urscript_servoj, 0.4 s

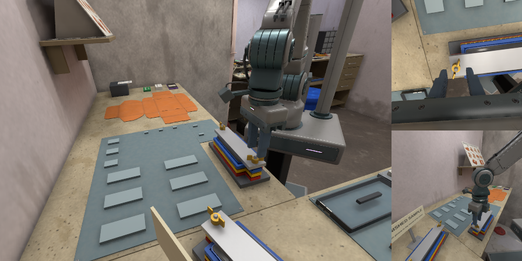R joints 8 12 6 118 -2 50 -136, 467 -26 107, 0 -1 -100, -72 -70 0, 34. Torso joints 418. Base. Camera 879 37 371, -77 -43 -47, -47 88 -4
servoj([0.1462, 0.2126, 0.0964, 2.0665, -0.0338, 0.8640, -2.3692])
rq_move(177)
set_torso([0.418])
set_base([0.000, 0.000, 0.0000])

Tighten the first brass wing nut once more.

servoj([0.1480, 0.2192, 0.1012, 2.0679, -0.0358, 0.8549, -2.3937])
set_base([0.000, 0.000, -0.0004])
